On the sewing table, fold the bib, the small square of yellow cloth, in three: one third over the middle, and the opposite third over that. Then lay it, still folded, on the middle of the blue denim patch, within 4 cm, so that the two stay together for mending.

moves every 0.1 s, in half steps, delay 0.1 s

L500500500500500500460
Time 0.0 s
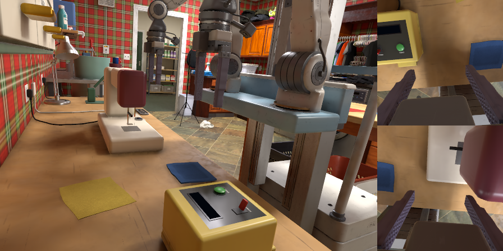C514 R466521485500600500457500590080e526418501 L511521384500600500457500590080e565418414

L490512498500498500460
L476528497500496500460
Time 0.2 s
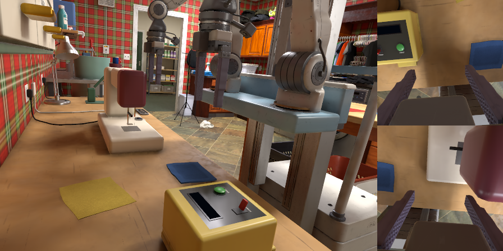C514 R466521485500600500457500590080e526418501 L511522384500600500457500590063e565418414

L453554493500492500479
L434576490501490502500
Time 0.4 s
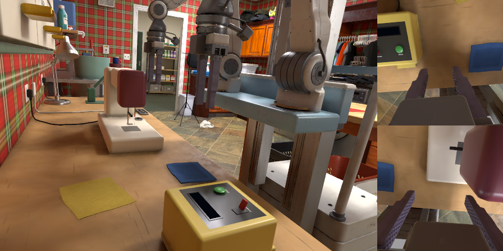C514 R466522485500600500457500590080e526418501 L508525383500600500455500589027e560419411

L422592489501488502500
L415598489501488502500
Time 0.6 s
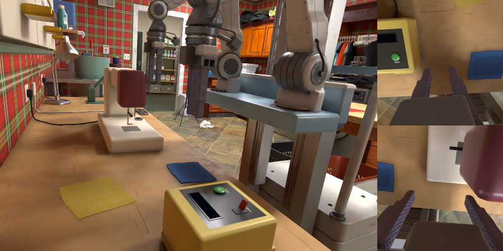C514 R466522485500600500457500590080e526418501 L501533382500600500452500588027e551422407

L415598489501486502500
L415600489501486502500
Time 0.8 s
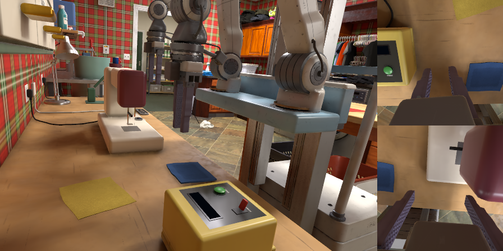C514 R466522485500600500457500590080e526418501 L496539381500600501450499587027e546424405

L416600488501486502500
L416600488501488502500
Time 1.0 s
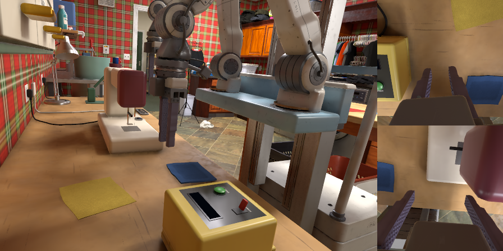C514 R466522485500600500457500590080e526418501 L489548380500600501446499584027e537429401

L416598486502488504500
L414598487502488504500
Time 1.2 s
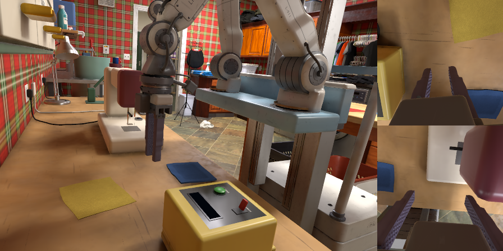C514 R466522485500600500457500590080e526418501 L481557379500600501443499582027e528436398

L415598489501486502500
L415598489501486502500
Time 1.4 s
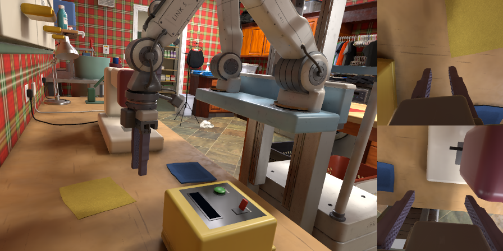C514 R466522485500600500457500590080e526418501 L474565377499600502440498580027e520443395

L425588490501488502500
L439570492501490502500
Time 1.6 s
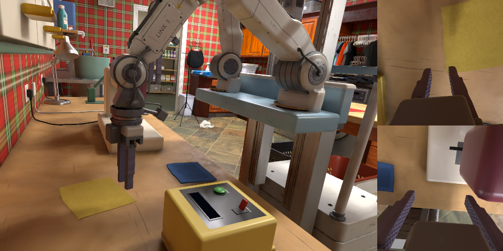C514 R466522485500600500457500590080e526418501 L467573376499600502437497577027e513452394

L460544494
L480522497
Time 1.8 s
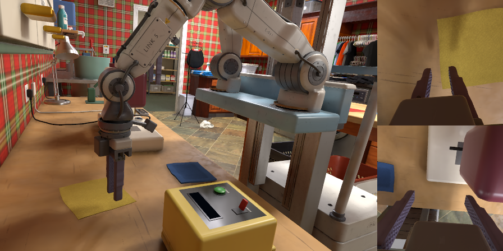C514 R466522485500600500457500590080e526418501 L461580375499600503434497575027e507462392

hold
hold
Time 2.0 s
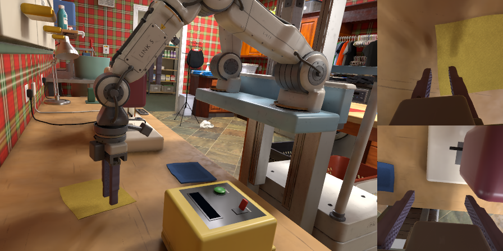C514 R466522485500600500457500590080e526418501 L460581375498600503434497575027e507463392

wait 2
L500502500
L499506498
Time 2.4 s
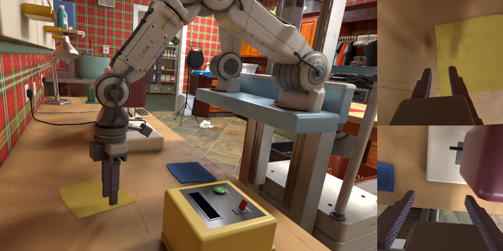C514 R466522485500600500457500590080e526418501 L460581375498600503434497575027e507463392

L497510499
L497512499501502502500
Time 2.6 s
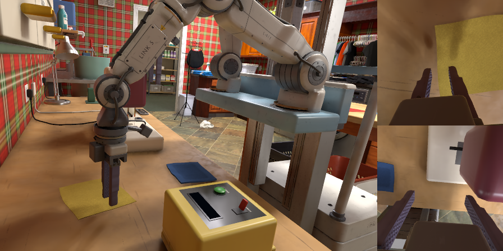C514 R466522485500600500457500590080e526418501 L460582375498600503434497575027e507463392

L497514499
L497514499
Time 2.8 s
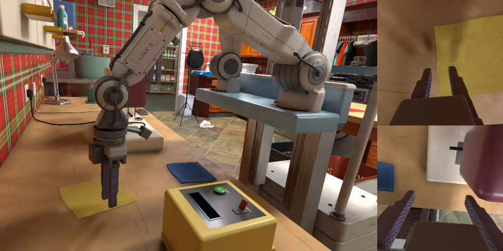C514 R466522485500600500457500590080e526418501 L460583375498600503435496576027e506464391

L497516499
L498514501
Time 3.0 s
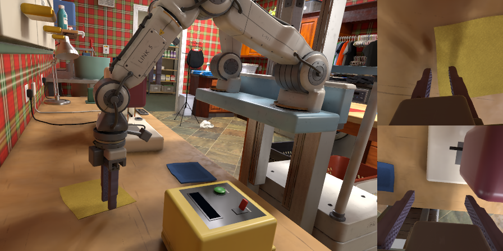C514 R466522485500600500457500590080e526418501 L460584375497600503435496576027e506465391

L500514500
L500514500
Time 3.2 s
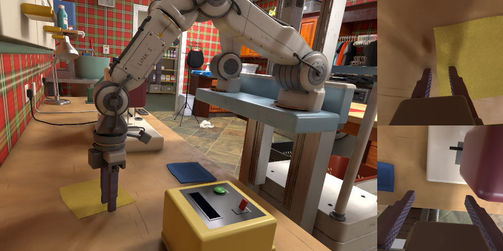C514 R466522485500600500457500590080e526418501 L460585375497600503435496576027e506466391

L500514500
L500514500
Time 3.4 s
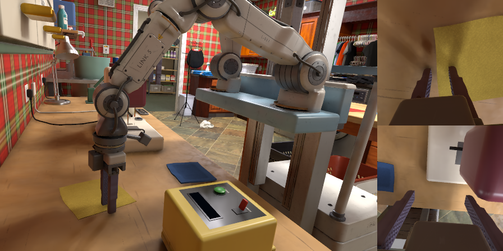C514 R466522485500600500457500590080e526418501 L459587375497600503435496576027e505467391

L500514500
L500500500
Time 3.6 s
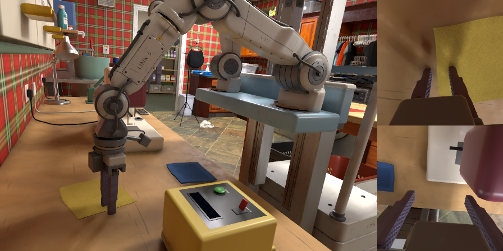C514 R466521485500600500457500590080e526418501 L459587375497600503435496576027e505467391

hold
hold
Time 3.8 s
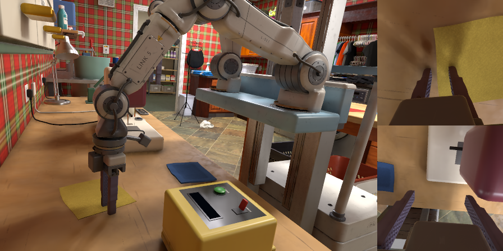C514 R466522485500600500457500590080e526418501 L459587375498600503435496576027e505467391

hold
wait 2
L500500500500500500488
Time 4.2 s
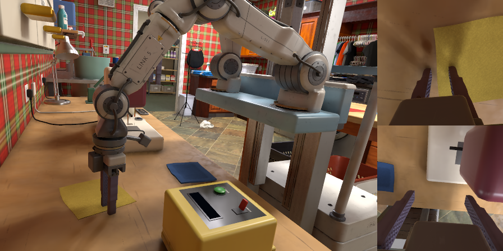C514 R466522485500600500457500590080e526418501 L459587375497600503435496576027e505467391

hold
L500500500500500500497
